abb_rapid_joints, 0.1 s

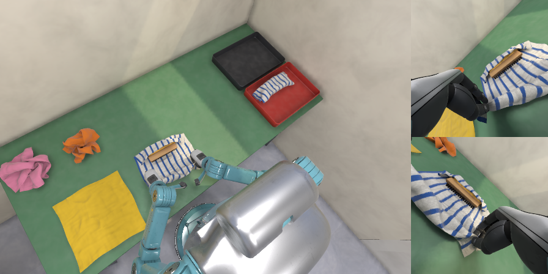R joints 6 11 -43 124 -20 -94 48, 362 -88 852, 0 0 -100, 99 -14 0, 0, tips 16 41 122, 21 55 124, 4 55 124. L joints 16 21 -38 131 -1 -98 43, 391 124 907, 0 0 -100, -100 0 0, 0, tips 15 -32 123, 21 -44 123, 4 -44 124. Torso joints 348. Base. Camera 163 191 1939, 23 -34 -91, -62 -77 13
T_ROB_R: MoveAbsJ [6.2,11.1,-43.3,124.1,-20.5,-93.5,48.1], vmax, fine, tool0;
T_ROB_R: g_MoveTo 0.0;
T_ROB_R: Set_thumb [16.0,40.9,121.9];
T_ROB_R: Set_index [20.8,54.8,123.9];
T_ROB_R: Set_middle [4.1,55.2,124.1];
T_ROB_L: MoveAbsJ [16.3,20.5,-38.5,131.4,-1.4,-98.4,42.5], vmax, fine, tool0;
T_ROB_L: g_MoveTo 0.0;
T_ROB_L: Set_thumb [15.3,-31.8,123.4];
T_ROB_L: Set_index [20.9,-44.1,123.4];
T_ROB_L: Set_middle [4.2,-43.8,123.9];
Set_torso [347.6];
Set_base [0.0,0.0,0.0];

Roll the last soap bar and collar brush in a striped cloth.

T_ROB_R: MoveAbsJ [6.2,11.1,-43.4,124.1,-20.6,-93.5,48.2], vmax, fine, tool0;
T_ROB_R: Set_thumb [16.0,42.8,121.2];
T_ROB_R: Set_index [20.7,52.8,123.2];
T_ROB_R: Set_middle [4.1,54.9,124.0];
T_ROB_L: g_MoveTo 0.3;
T_ROB_L: Set_thumb [15.6,-36.5,122.8];
T_ROB_L: Set_index [20.5,-41.2,122.4];
T_ROB_L: Set_middle [4.2,-43.9,123.7];
Set_base [0.0,-0.2,0.0];
